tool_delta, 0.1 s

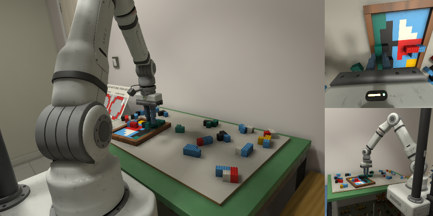R -74 294 843, 0 100 0, -79 0 61, 18. Base. Camera 363, -2 27 96, 100 8 0

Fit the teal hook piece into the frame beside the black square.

R500499506500500500493 B500500500
